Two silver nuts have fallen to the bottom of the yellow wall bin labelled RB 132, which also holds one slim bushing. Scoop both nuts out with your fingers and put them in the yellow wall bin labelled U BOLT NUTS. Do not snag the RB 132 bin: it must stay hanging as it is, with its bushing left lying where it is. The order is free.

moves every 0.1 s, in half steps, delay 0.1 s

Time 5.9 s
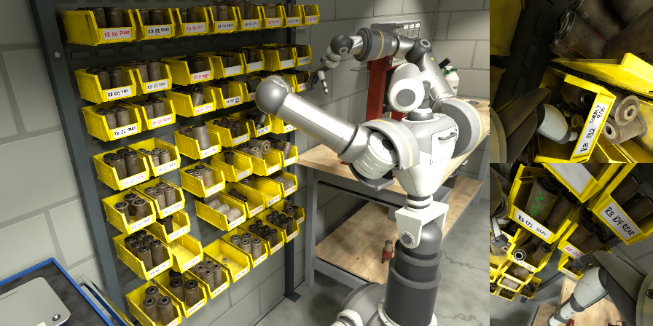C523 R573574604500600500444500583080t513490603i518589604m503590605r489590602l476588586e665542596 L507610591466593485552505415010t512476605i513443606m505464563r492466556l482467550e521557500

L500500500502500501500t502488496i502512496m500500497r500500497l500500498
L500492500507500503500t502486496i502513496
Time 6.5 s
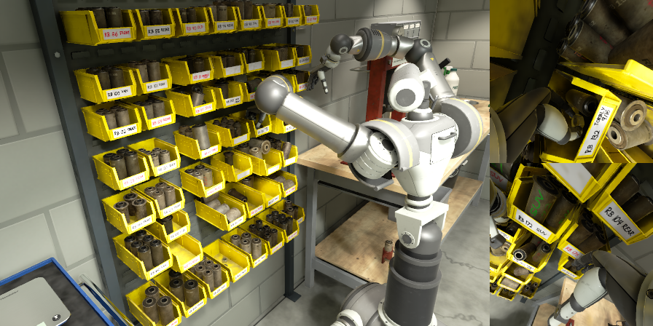C523 R573574604500600500444500583080t513490603i518589604m503590605r489590602l476588586e665542596 L507607592461592494551516415009t513475604i513445605m505463559r492466553l483467547e520557497

L506480501525504508500
L504488502515502505500m500500497r500500498l500500498
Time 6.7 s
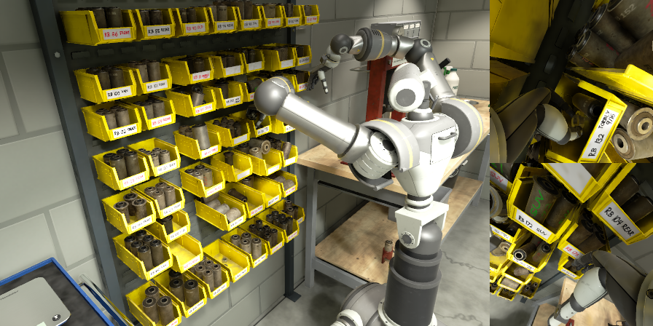C523 R573574604500600500444500583080t513490603i518589604m503590605r489590602l476588586e665542596 L507604592457590504549528417009t513475604i513445605m505463557r492466551l483467546e520557494

L502496501
hold
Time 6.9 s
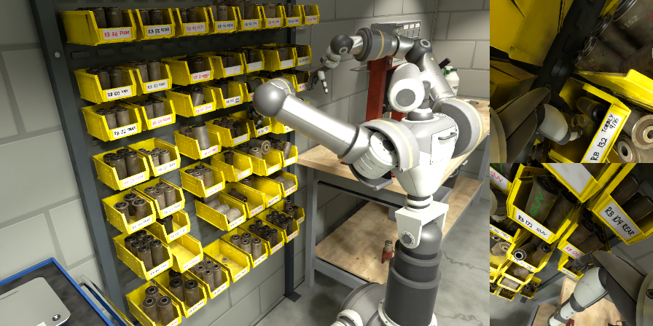C523 R573574603500600500444500583080t513490603i518589604m503590605r489590602l476588586e665542596 L508602593455589511548534419009t513475604i513445605m505463556r492467551l482467545e519557493

Lm500499498r500499498l500499499
hold
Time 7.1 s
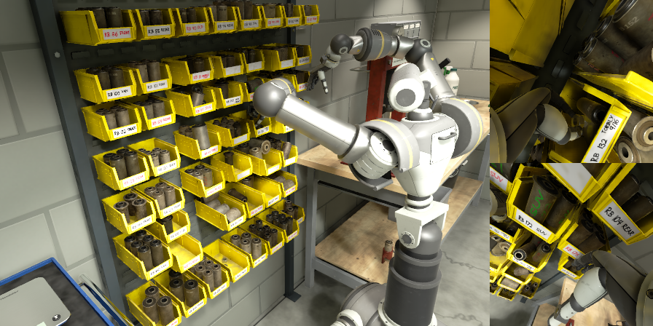C523 R573574604500600500444500583080t513490603i518589604m503590605r489590602l476588586e665542596 L508602593455589511548534419009t513475604i513445605m505463554r492467549l482467544e519557493

hold
hold
Le509484500
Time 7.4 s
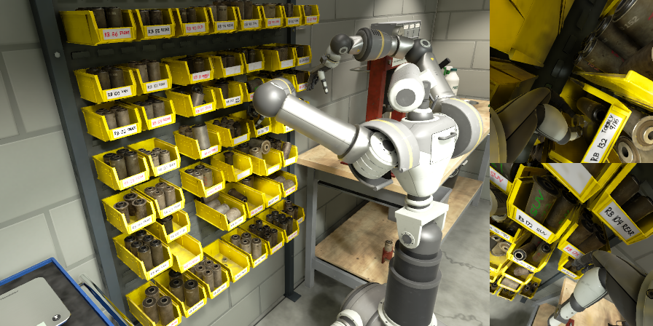C523 R573574604500600500444500583080t513490603i518589604m503590605r489590602l476588586e665542596 L508602593455589511548534419009t513475604i513445605m505462553r492466548l482466544e519557493

Le515474501
L503496499503502499500e512478497
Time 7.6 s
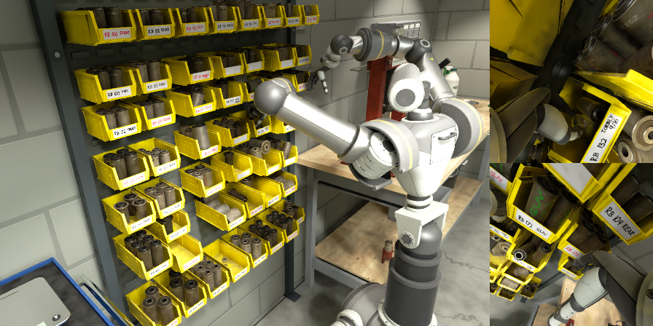C523 R573574604500600500444500583080t513490603i518589604m503590605r489590602l476588586e665542596 L508603593455589511548534419009t513475604i513445605m505462553r492466548l482466544e520556493

L511490492507506499500e498498481
L518484482512508499500
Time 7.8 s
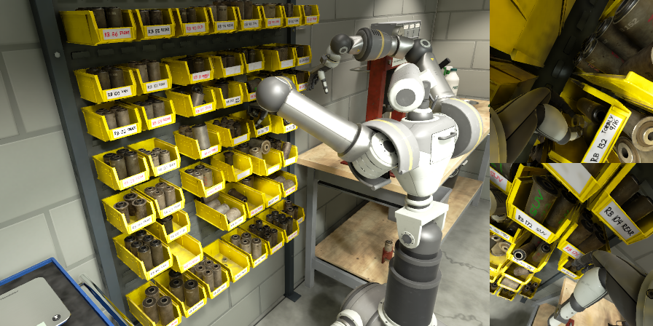C523 R573574604500600500444500583080t513490603i518589604m503590605r489590602l476588586e665542596 L508602593455589513547535419009t513475604i513445605m505462553r492466548l482466544e521554492

L525486472509504495500
L532488466506500492500
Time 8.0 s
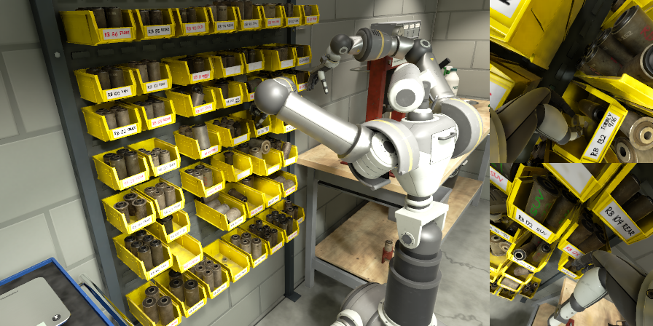C523 R573574604500600500444500583080t513490603i518589604m503590605r489590602l476588586e665542596 L511600590457588518545538419009t513475604i513445605m505462553r492466548l482466544e520554489

L536494457502496487500
L530500446498496486500
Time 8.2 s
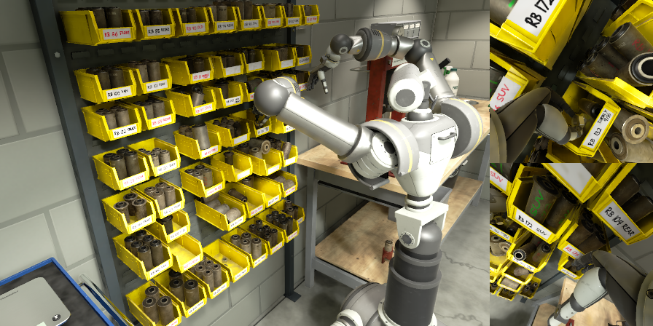C523 R573574604500600500444500583080t513490603i518589604m503590605r489590602l476588586e665542596 L515599586460590519547538420009t513475604i513445605m505462553r492466548l482466544e520554485

L511516426500496491500
L494534411501498494500
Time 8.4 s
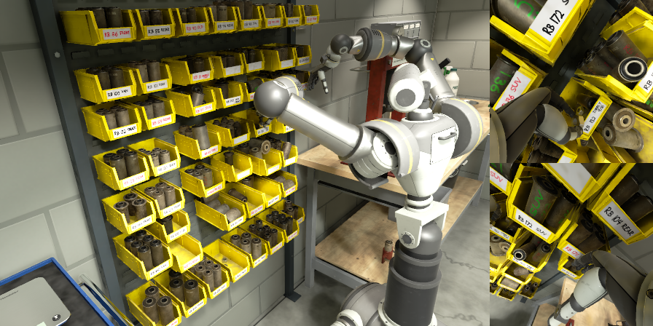C523 R573574604500600500444500583080t513490603i518589604m503590605r489590602l476588586e665542596 L518600580464592518550535421009t513475604i513445605m505462553r492466548l482466544e520554480

L483546405503500495500
L479556410503500495500
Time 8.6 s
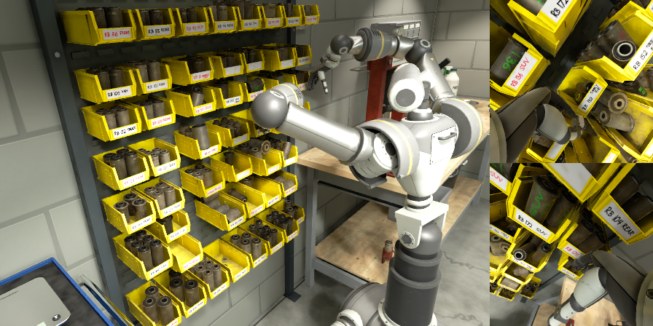C523 R573574604500600500444500583080t513490603i518589604m503590605r489590602l476588586e665542596 L516604569466592519551535421009t513475604i513445605m505462553r492466548l482466544e517559471

L477568423501500494500
L474578434500500496500
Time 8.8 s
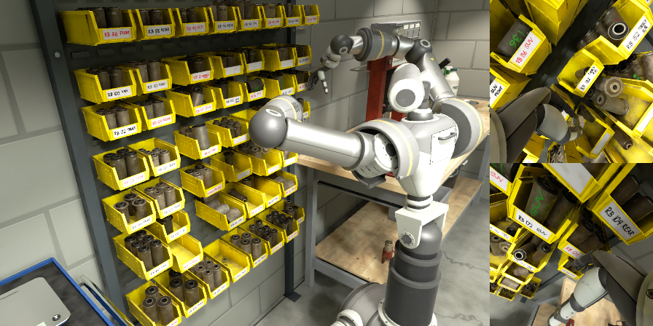C523 R573574603500600500444500583080t513490603i518589604m503590605r489590602l476588586e665542596 L514611559468593520552535422009t513475604i513445605m505462553r492466548l482466544e515568459

L470586443500502496500
L469590450500502496500
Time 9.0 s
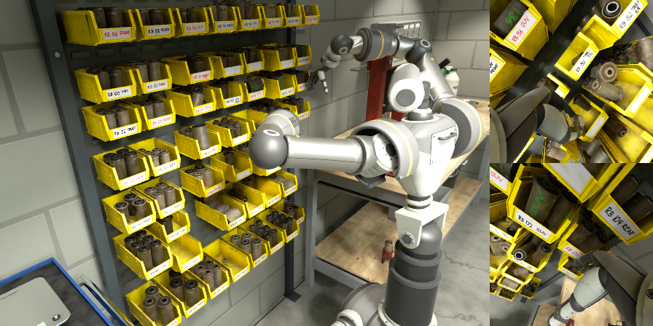C523 R573574604500600500444500583080t513490603i518589604m503590605r489590602l476588586e665542596 L511620553469593520552534422009t513475604i513445605m505462553r492466548l482466544e515578451

L469592454498502495500
L471594459
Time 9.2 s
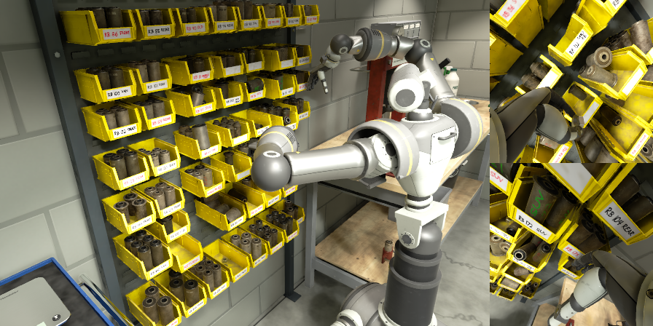C523 R573574603500600500444500583080t513490603i518589604m503590605r489590602l476588586e665542596 L508630547471594520552533421009t513475604i513445605m505462553r492466548l482466544e516590443

L472596460499500497500
L477598460502500496500
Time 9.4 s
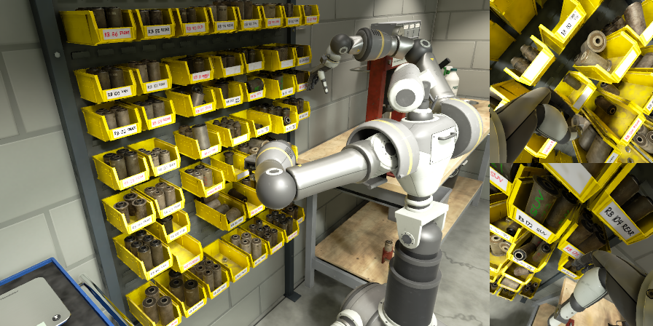C523 R573574604500600500444500583080t513490603i518589604m503590605r489590602l476588586e665542596 L505641543473594520552532421009t513475604i513445605m505462553r492466548l482466544e519599438

L481600460505500498500e536560457
L490600462506500501500e535550464
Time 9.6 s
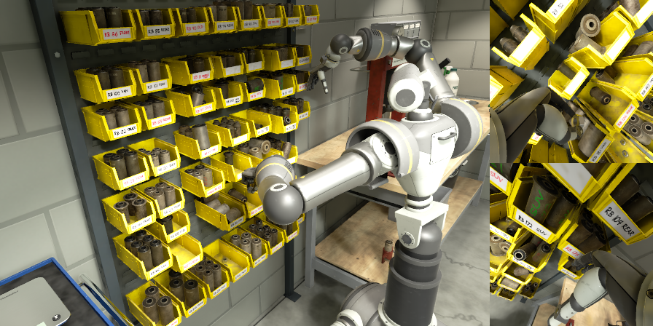C523 R573574604500600500444500583080t513490603i518589604m503590605r489590602l476588586e665542596 L502652538474594521553532421009t513475604i513445605m505462553r492466548l482466544e522606433

L496602467505500503500e532548471
L499604475505498503500e529558485
